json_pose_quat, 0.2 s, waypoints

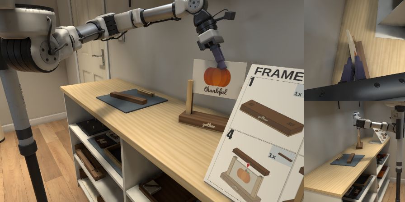R 812 -28 234, 32 -37 -87, -75 -66 0, 5. Base. Camera 395 -586 327, 27 91 -32, 96 -28 0
{"arm": {"position": [0.812, -0.028, 0.234], "rotation": [0.104, 0.882, -0.399, 0.227], "gripper": 0.005}, "base": [0.000, 0.000, 0.000]}

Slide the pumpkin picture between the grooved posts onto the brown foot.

{"arm": {"position": [0.812, -0.028, 0.154], "gripper": 0.000}}
